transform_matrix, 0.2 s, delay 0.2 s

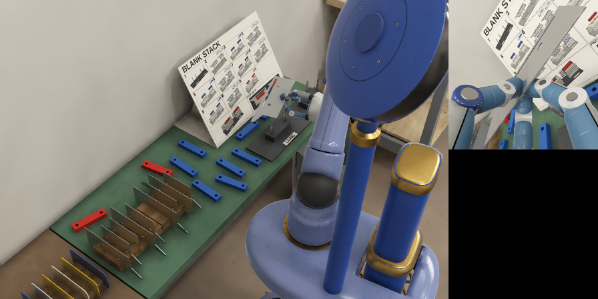R 303 -338 183, 100 4 -4, -3 -17 -98, 0, tips 0 -8 146, 5 4 145, -5 4 145. Base. Camera -226 1026 1379, 34 -63 -70, -88 -47 -1
matrix: 0.049 -0.034 0.998 0.303 -0.985 -0.170 0.042 -0.338 0.168 -0.985 -0.042 0.183; gripper: 0.000; thumb: 0.000 -0.008 0.146; index: 0.005 0.004 0.145; middle: -0.005 0.004 0.145
base: 0.000 0.000 0.000

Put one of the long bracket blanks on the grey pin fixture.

matrix: -0.135 -0.126 0.983 0.295 -0.991 0.005 -0.135 -0.358 0.013 -0.992 -0.125 0.154; gripper: 0.037; thumb: 0.000 0.019 0.127; index: -0.027 -0.016 0.115; middle: 0.026 -0.015 0.115
